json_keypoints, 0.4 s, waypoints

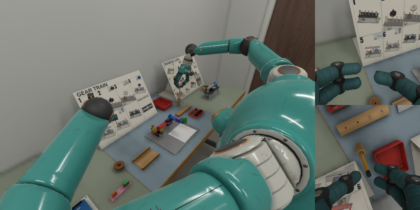R 576 -365 153, 19 14 -97, 33 92 19, 19, tips 0 -19 145, 12 18 147, -12 17 146. L 518 260 231, 70 -29 -65, -39 -92 0, 17, tips 0 18 129, 12 -17 131, -12 -16 130. Base. Camera 35 473 589, 57 -64 -51, -75 -66 -2
{"right": {"points": [553.6, -381.7, 269.8, 569.6, -383.5, 149.3, 582.5, -347.4, 156.8], "thumb": [0.0, -18.6, 145.4], "index": [11.5, 17.9, 146.8], "middle": [-11.5, 17.3, 146.1]}, "left": {"points": [433.6, 294.9, 308.6, 510.6, 242.6, 230.6, 524.8, 276.6, 230.5], "thumb": [0.0, 17.6, 129.4], "index": [11.5, -16.8, 130.8], "middle": [-11.5, -16.0, 130.3]}, "base": [0.0, 0.0, 0.000]}

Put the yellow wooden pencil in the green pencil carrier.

{"right": {"points": [553.2, -381.9, 261.0, 569.2, -383.7, 140.5, 582.2, -347.4, 148.0], "thumb": [0.0, -19.0, 145.0], "index": [11.5, 17.7, 146.2], "middle": [-11.5, 17.7, 146.3]}, "left": {"points": [433.7, 294.9, 308.6, 510.6, 242.5, 230.7, 524.9, 276.7, 230.6], "thumb": [0.0, 17.2, 129.3], "index": [11.5, -16.6, 130.7], "middle": [-11.5, -16.1, 130.2]}}
